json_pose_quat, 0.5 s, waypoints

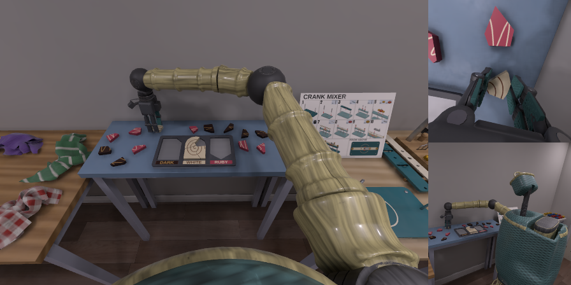R 864 66 28, 0 0 -100, 94 -34 0, 42. Head -16 44. Camera 129 -23 564, 69 -20 -69, -28 -96 0
{"arm": {"position": [0.864, 0.066, 0.028], "rotation": [0.002, -0.817, -0.576, -0.001], "gripper": 0.042}, "head": [-0.281, 0.763]}

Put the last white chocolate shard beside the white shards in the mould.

{"arm": {"position": [0.860, 0.062, 0.062], "rotation": [0.003, -0.825, -0.565, 0.000], "gripper": 0.038}}
